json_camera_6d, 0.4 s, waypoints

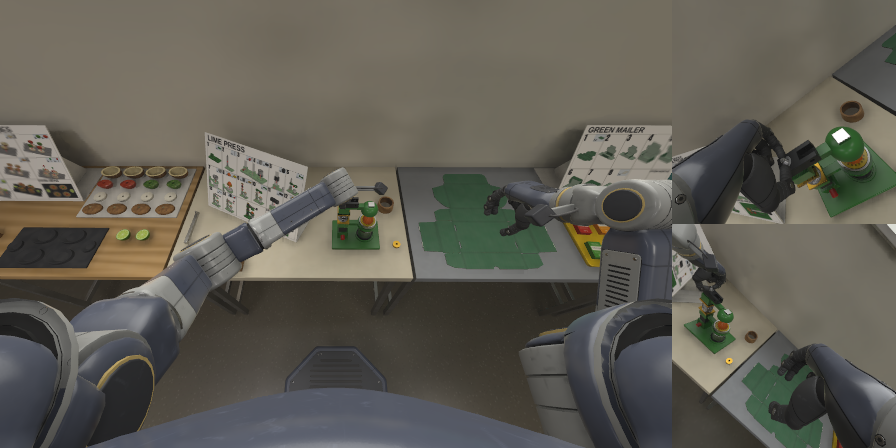R 362 -8 553, 0 53 85, -18 -84 52, 39, tips 15 19 124, 23 74 126, 6 74 125, -10 40 66, -21 40 59. L 21 -74 783, 0 51 86, 0 86 -51, 3, tips 17 -33 106, 18 -58 108, 7 -44 68, -10 -41 60, -21 -40 54. Base. Head 0 58. Camera 847, 0 -53 -85
{"right": {"position": [0.362, -0.008, 0.553], "rotation": [-0.984, 0.149, -0.093, -0.175, -0.838, 0.517], "gripper": 0.039, "thumb": [0.015, 0.019, 0.124], "index": [0.023, 0.074, 0.126], "middle": [0.006, 0.074, 0.125], "ring": [-0.010, 0.040, 0.066], "little": [-0.021, 0.040, 0.059]}, "left": {"position": [0.021, -0.074, 0.783], "rotation": [1.000, 0.003, 0.000, -0.003, 0.863, -0.506], "gripper": 0.003, "thumb": [0.017, -0.033, 0.106], "index": [0.018, -0.058, 0.108], "middle": [0.007, -0.044, 0.068], "ring": [-0.010, -0.041, 0.060], "little": [-0.021, -0.040, 0.054]}, "base": [0.000, 0.000, 0.000], "head": [0.001, 1.011]}

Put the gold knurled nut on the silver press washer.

{"right": {"position": [0.362, -0.008, 0.553], "rotation": [-0.985, 0.149, -0.093, -0.175, -0.838, 0.517], "gripper": 0.040, "thumb": [0.015, 0.019, 0.124], "index": [0.023, 0.074, 0.126], "middle": [0.006, 0.074, 0.125], "ring": [-0.010, 0.040, 0.066], "little": [-0.022, 0.040, 0.059]}, "left": {"position": [0.021, -0.074, 0.783], "rotation": [1.000, 0.003, 0.000, -0.003, 0.863, -0.506], "gripper": 0.013, "thumb": [0.017, -0.027, 0.106], "index": [0.017, -0.066, 0.108], "middle": [0.007, -0.044, 0.071], "ring": [-0.010, -0.041, 0.062], "little": [-0.021, -0.040, 0.056]}, "base": [0.000, 0.000, 0.000], "head": [0.000, 1.010]}
